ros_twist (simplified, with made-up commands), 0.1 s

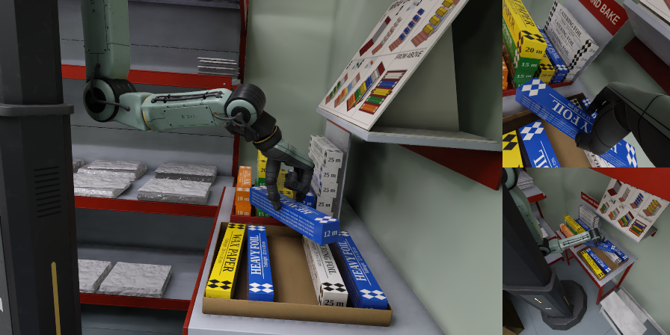R 311 -378 928, 1 -7 -100, 92 -39 4, 22, tips 19 30 148, 20 89 150, 8 53 77, -14 50 68. Base. Camera -382 -790 1210, 77 59 -25, 62 -78 7

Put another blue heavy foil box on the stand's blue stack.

twist: {linear: {x: 0.057, y: 0.068, z: 0.086}, angular: {x: -0.27, y: 0.10, z: 1.03}}
gripper: {position: 0.008}
thumb: {thumb_x: 0.000, thumb_y: 0.000, thumb_z: 0.000}
index: {index_x: 0.000, index_y: 0.000, index_z: 0.000}
middle: {middle_x: 0.000, middle_y: 0.000, middle_z: 0.000}
ring: {ring_x: 0.000, ring_y: 0.000, ring_z: 0.000}
cmd_vel: {linear: {x: 0.000, y: 0.000}, angular: {z: 0.00}}
